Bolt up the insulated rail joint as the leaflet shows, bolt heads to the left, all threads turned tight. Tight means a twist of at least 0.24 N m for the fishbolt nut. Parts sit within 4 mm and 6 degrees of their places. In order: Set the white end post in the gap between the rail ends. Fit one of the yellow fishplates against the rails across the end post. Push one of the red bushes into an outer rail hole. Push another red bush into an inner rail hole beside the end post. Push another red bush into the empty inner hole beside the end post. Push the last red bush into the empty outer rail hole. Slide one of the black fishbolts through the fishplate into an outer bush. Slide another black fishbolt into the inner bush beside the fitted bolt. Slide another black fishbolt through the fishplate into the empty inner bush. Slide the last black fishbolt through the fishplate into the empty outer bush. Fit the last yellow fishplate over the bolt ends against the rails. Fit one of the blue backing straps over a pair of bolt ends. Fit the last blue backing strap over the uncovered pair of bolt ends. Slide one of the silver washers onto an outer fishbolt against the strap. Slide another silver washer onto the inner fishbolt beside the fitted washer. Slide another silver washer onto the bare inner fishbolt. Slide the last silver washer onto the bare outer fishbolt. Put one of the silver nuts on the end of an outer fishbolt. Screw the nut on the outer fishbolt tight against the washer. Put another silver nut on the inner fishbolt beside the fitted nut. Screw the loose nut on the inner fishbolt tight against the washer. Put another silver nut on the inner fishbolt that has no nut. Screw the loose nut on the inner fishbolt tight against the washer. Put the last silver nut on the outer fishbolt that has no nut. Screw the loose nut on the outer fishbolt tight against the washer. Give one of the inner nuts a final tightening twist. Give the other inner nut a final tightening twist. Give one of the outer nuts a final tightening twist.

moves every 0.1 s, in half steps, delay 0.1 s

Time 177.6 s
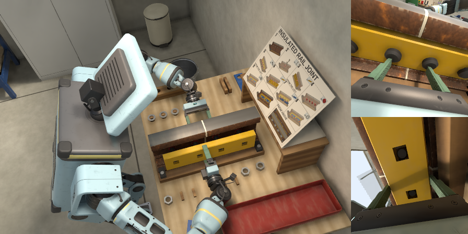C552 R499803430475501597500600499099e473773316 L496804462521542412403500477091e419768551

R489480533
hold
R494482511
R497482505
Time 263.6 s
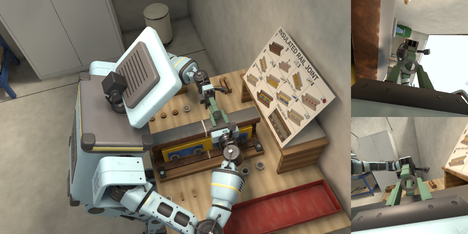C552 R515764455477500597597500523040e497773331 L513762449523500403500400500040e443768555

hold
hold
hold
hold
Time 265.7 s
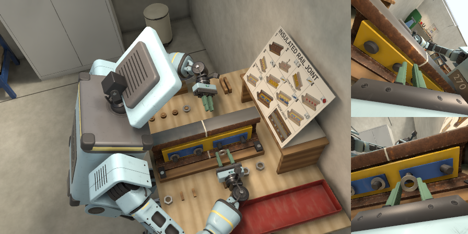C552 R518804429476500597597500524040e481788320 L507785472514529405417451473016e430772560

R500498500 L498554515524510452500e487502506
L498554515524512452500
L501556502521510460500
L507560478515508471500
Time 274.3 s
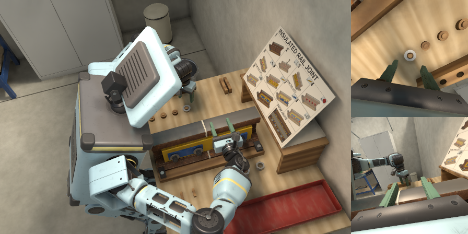C552 R517762442477500597597500523060e499734323 L478806511500600500415500552060e425754567

hold
L499536498
L497568497
L499574498
L500562500
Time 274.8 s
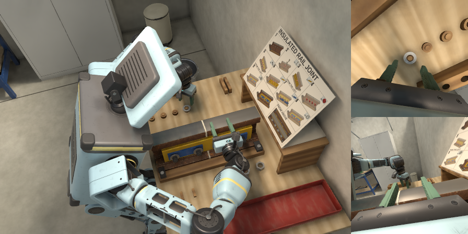C552 R517762442477500597597500523060e499734323 L478813511500600500415500552060e424757567

L499552498
L500540500
L500522500
hold
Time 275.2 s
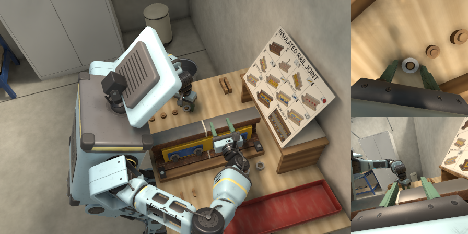C552 R517762442477500597597500523060e499734323 L478825511500600500415500552060e424762566

hold
L500500500500500500469
hold
hold
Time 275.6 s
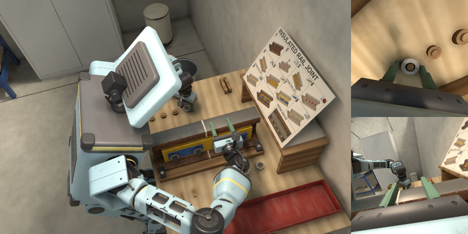C552 R517762442477500597597500523060e499734323 L478826511500600500415500552046e424762566

hold
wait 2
L502468496499500498500
L508438488493504495500
L522430470481510485500
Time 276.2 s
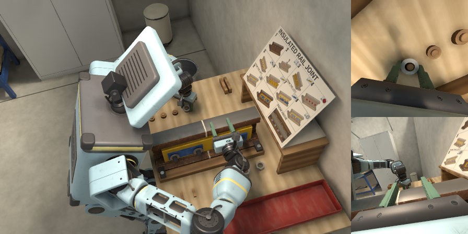C552 R517762442477500597597500523060e499734323 L478823510500600499415501552043e424761566

L536438453469514477500e487480509
L542442445462518472500e485484508
L544444441461518470500e485492508
L541446440461518470500e486500505
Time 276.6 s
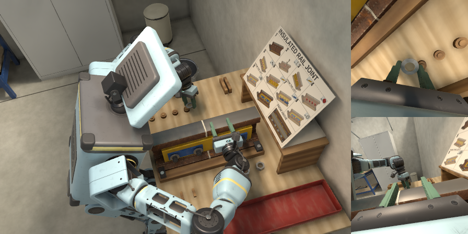C552 R517762442477500597597500523060e499734323 L485809501514597479422524558043e422757568

L541446440461518470500e491502502
L541444443459518472500
L541444443459518472500
L539442442461518470500
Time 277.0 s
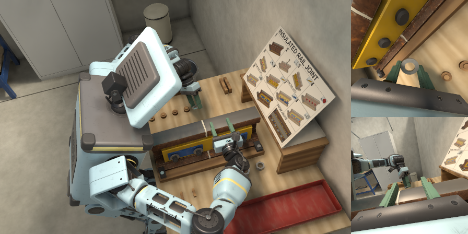C552 R517762442477500597597500523060e499734323 L493797488528581449439556556043e420757568

L537442441461518470500
L536442444461518470500
L536442444461518470500
L536442444461518470500
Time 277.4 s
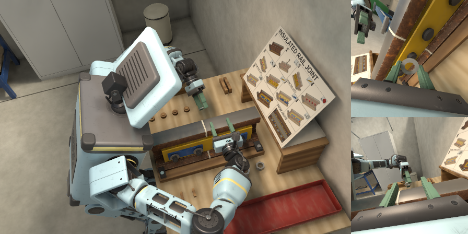C552 R517762442477500597597500523060e499734323 L501784475534555424461582542043e423762566

L535440446461518470500
L533440447461518470500
L532442445462518472500
L531450433466516476500
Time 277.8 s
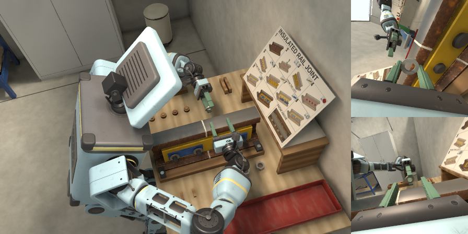C552 R517762442477500597597500523060e499734323 L509771464530523407485597519043e431774559

L530462426473512481500e558546436
L519478449485506489500e537522460
hold
hold
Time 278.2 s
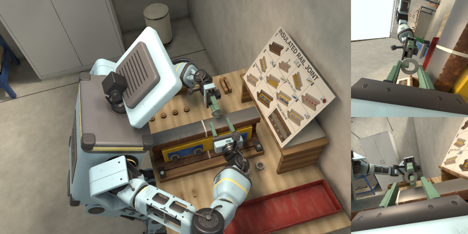C552 R517762442477500597597500523060e499734323 L515762450523500403499600500043e442784547

hold
hold
R500500500
R496502514
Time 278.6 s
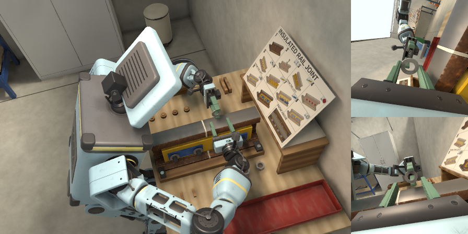C552 R517762442477500597597500523060e499734323 L515762450523500403500600500043e441784547

R495508539 L500500500
R492510552
R493508546e518506532
R493502535
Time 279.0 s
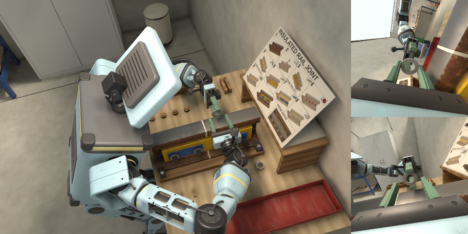C552 R516764449477500597597500523060e502737328 L515762450523500403500600500043e441784547

R494500527
R496500520
hold
hold
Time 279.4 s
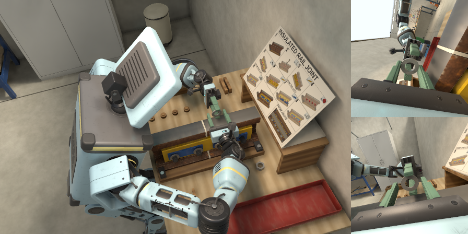C552 R515764455477500597597500523060e504737333 L515762450523500403500600500043e442784547

R499500498500500500469
hold
hold
hold
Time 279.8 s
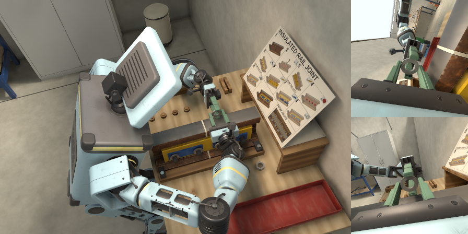C552 R515764455477500597597500523043e505737333 L514762450523500403500600500043e442784547

hold
hold
L501500502500498500523
hold
hold
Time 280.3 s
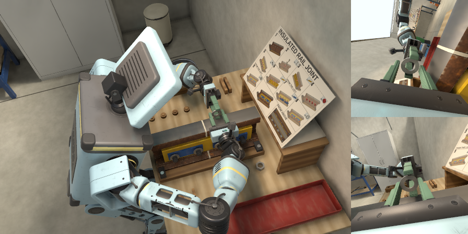C552 R514764455477500597597500523043e505737333 L515762450524500403500600500058e441784547

hold
R513508481 L496500514
R533526447 L490500540
R556548433e489510475 L494502553499498511486
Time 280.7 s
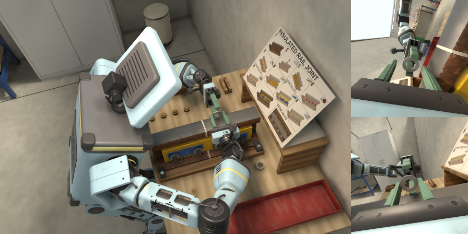C552 R516765452477500597597500523043e504738332 L514762453524500403499600500066e441784548

R568568444e503524503 L504504544499494533500
R572582458e511534522 L515504535500490545466
R575588464 L521504530498490549500
R575586464 L520506525498490549478
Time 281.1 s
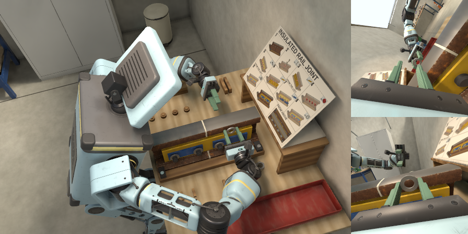C552 R531781440476500597597500524043e504742331 L516763462528507404475597499031e436779554

R573586462 L518508521498490549500
R557580477 L520508523498488549500
R531572505e508548549 L520514525499488551500
R511550519 L518522527499490551500
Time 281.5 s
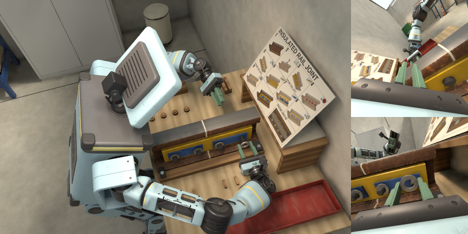C552 R544799434476500597597500524043e506755340 L520765467531517407441580495016e437771557

R502522514 L518530527497490551500
R500504503 L520538525497488551500e510476502
R499500498 L521550527499488551500
L524564530501490550500
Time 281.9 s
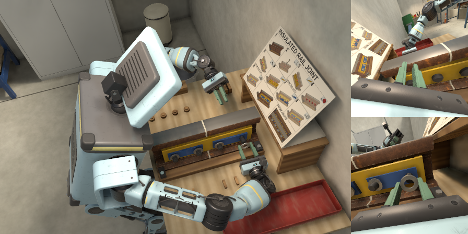C552 R545804436477500597597500523043e507759345 L524772473530528409415552488016e439766559

L525580534498490549500
L525590534498488549500
L525598534499488551500
L524592516499492541500
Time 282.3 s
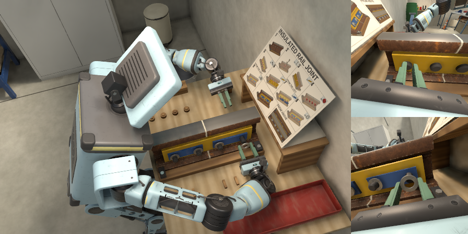C552 R545804436477500597597500523043e507759345 L530790480525538411403516480016e442766556

L521580484500494524500
L513554473502498511500
L505524485
L500504497
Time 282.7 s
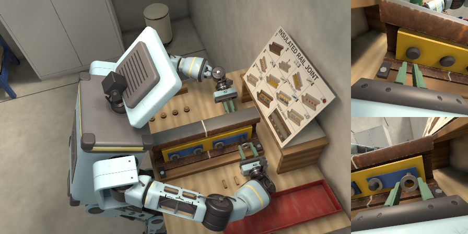C552 R545804436477500597597500523043e507759345 L534805478521542412403500477016e449771550

hold
hold
hold
R499500511 L502496487
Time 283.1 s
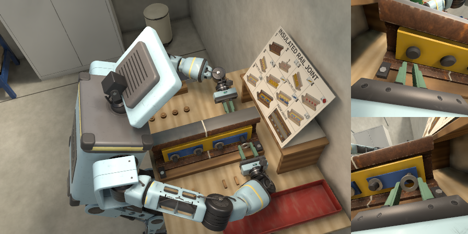C552 R545804436477500597597500523043e507759345 L534805478521542412403500477016e449771549

R498500523 L503494473e507494496
R497500524 L503496473e510494496
R496500520 L504498480e509496495
L504498483
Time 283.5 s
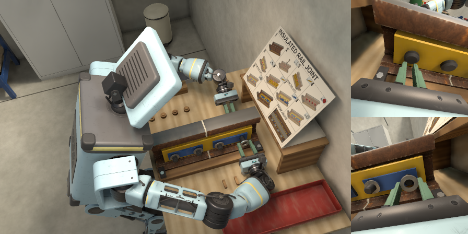C552 R544804440477500597597500523043e508760347 L534804473521543412403500477016e450771549

R498498504 L504498483
hold
L501500489
hold
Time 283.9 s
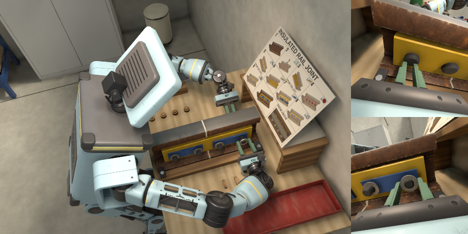C552 R544804442477500597597500523043e508760348 L535804472521543412403500476016e451770548

hold
R502500499
R501500502
R496500517
R492500533
R494500527
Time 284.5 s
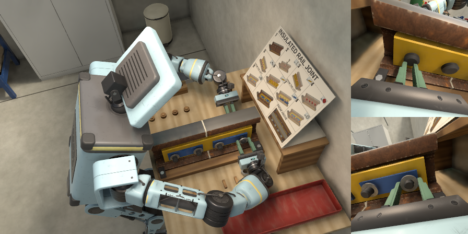C552 R543803444477500597597500523043e508760348 L535804472521543412403500476016e451770548

R498500507500500500514 L499498496
L492488528
L488484559
L492500542
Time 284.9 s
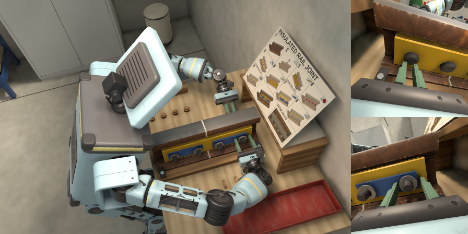C552 R543803446476500597597500524057e508760350 L534803476521543412403500477016e450770549

L500520500
L505518485
R497500500
R500490479500498497500
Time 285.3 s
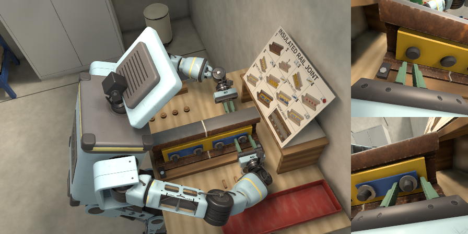C552 R543804446477500597597500523056e508760350 L534805478521542412403500477016e449771549

R502476453496496493500e498466467
R491444450489488478500e502430456
R473416466484478466500e500400460
R464402473481472460500e494394466
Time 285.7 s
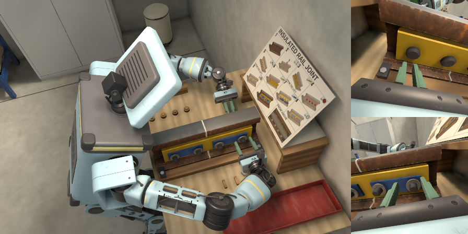C552 R542795438471508595595491530057e508753344 L534805478521542412403500477016e449771550

R463400476480472459497e485404465
R465402475480472459500e481406472
R466402474480472459500e476402481
R468400472480472459500e473406487 L500500500
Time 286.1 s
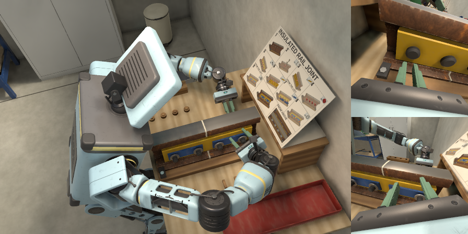C552 R534773432458533585580469551054e505731336 L534805478521542412403500477016e449771549

R469404474479474460500e471420488
R472412474479474460500e472432492
R478424474481472460500e476446497
R487448476481472460500e487464506
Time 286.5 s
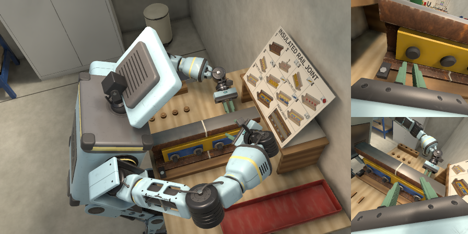C552 R527753426457558569557458571054e499713333 L534805478521542412403500477016e449771549

R498472480481474460500e489468512
R510502484481474460500e499484514
R521530484481472460500e507498517
R532562485481472460500
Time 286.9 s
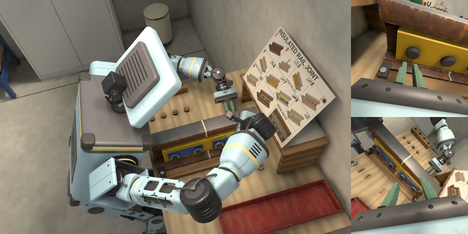C552 R528749422466579551527456586054e496706335 L534805478521542412403500477016e449771549

R540584489480474459500
R547596490480474459500
R550604491480474459500e517512528
R553606491481474460500e515510529
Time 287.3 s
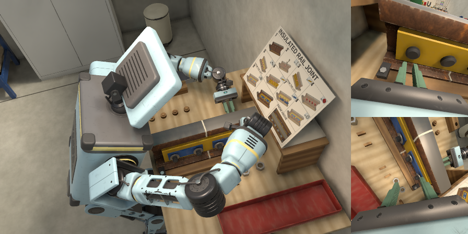C552 R537768419483593533497466594054e499708340 L534805478521542412403500477016e449771549

R553606491481474460500e520526525
R553606491480474459500e520536520
R552606492481476460500
R551604495484478463500e522546526
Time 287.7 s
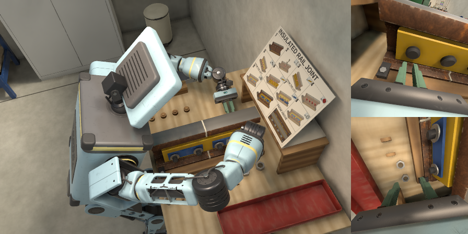C552 R549791417507598517470486594054e504714346 L534805478521542412403500477016e449771549

R544600499486482469500e521550524
R527562500493490483500e512530516
R510520499e504512505
R502500499500500497500
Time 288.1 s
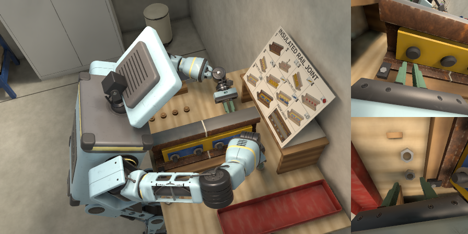C552 R556808417523597511458500591054e508722351 L534805478521542412403500477016e449771549

hold
R500500500
R503508500
R512532505500496500500
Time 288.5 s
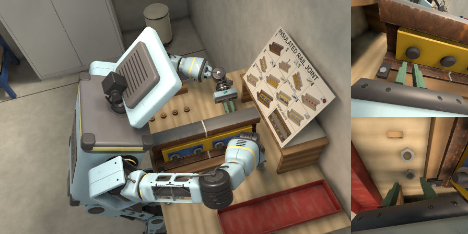C552 R557808417524596511458500591054e508723350 L534805478521542412403500477016e449771549

R523558511500490500500
R526568514501490502500
R522560513500492500500
R517548507
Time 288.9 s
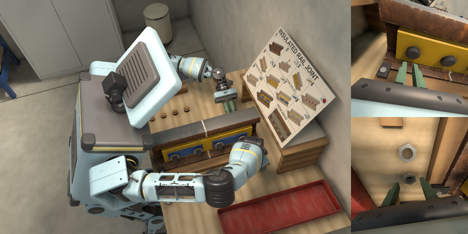C552 R561820419522597512453500588054e510731354 L534805478521542412403500477016e449771549

R511538506502498499500
R505524503
R501508502500500500500
hold
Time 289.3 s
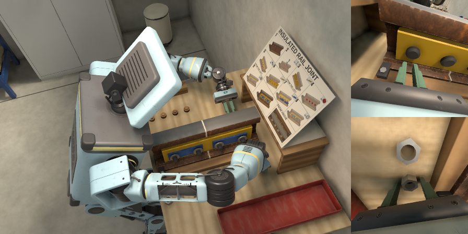C552 R563827420523597513451500587054e511737358 L534805478521542412403500477016e449771549

R500498500500500500467
hold
hold
hold
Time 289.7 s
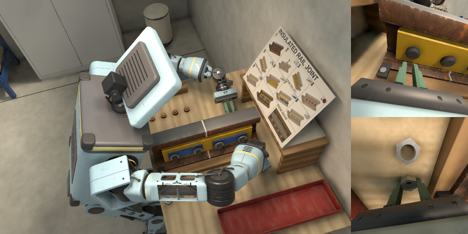C552 R563827420523597513451500587036e511737358 L534805478521542412403500477016e449771549

hold
hold
R486468499504508510500
R472442498508518522500e494468478
R460448497514526531500
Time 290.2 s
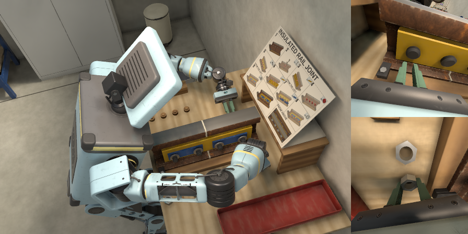C552 R561822420518597514455496589035e511736357 L534805478521542412403500477016e449771549

R452474500516532537500
R451488498516534539500
R450488501516534539500
R450486501517532538500
